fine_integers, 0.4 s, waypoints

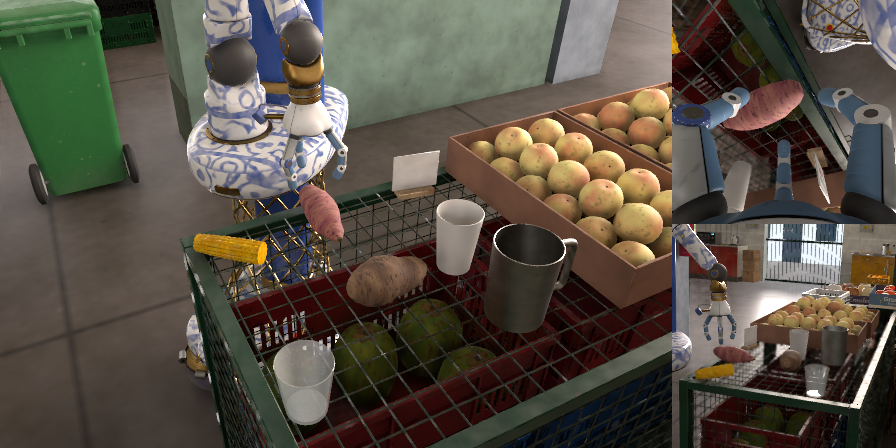R 274 251 91, 5 5 -100, -93 36 -3, 86, tips 0 -52 147, 44 25 147, -44 25 147. Camera 1204 577 673, -78 -23 -58, -28 96 -1
27437,25141,9087,-17357,25391,165,8625,0,-5163,14681,4404,2546,14663,-4404,2548,14663

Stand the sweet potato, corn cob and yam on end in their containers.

27519,25036,3400,-17412,25383,44,8626,0,-5186,14685,4398,2507,14678,-4399,2509,14678
